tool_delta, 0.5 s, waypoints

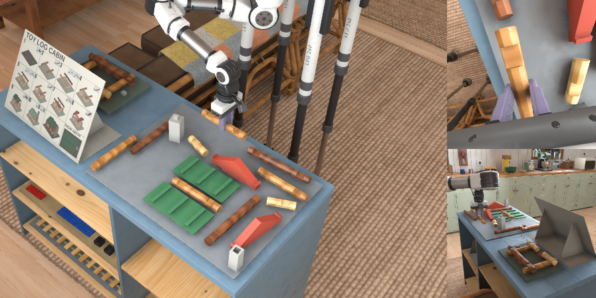R 71 1287 1434, 2 100 0, -64 2 -76, 25. Base. Camera 1360, 3 70 71, 100 -5 0

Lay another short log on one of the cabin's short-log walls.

R324534422499501567475 B500500500
